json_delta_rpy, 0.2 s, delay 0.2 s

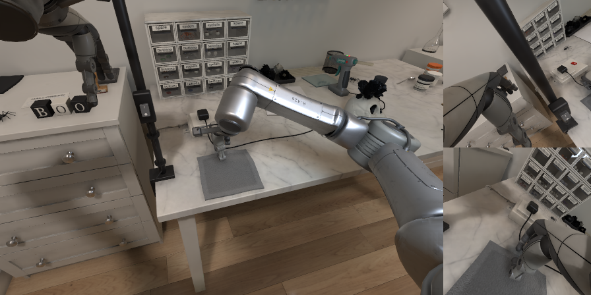R 612 -146 4, -3 0 -100, 100 -4 -3, 6, tips 17 34 122, 18 67 124, 7 47 81, -11 43 72. L 586 99 267, 0 0 -100, -100 0 0, 104, tips 9 10 133, 25 -112 135, 6 -113 135, -11 -113 131. Camera 136 -23 448, 73 -20 -65, -27 -96 0

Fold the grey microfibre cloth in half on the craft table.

{"right": {"position": {"x": -1.6, "y": 0.7, "z": 1.6}, "grip": 0.00, "thumb": {"thumb_x": 1.0, "thumb_y": 3.0, "thumb_z": -1.0}, "index": {"index_x": 1.0, "index_y": -3.0, "index_z": 0.0}}}
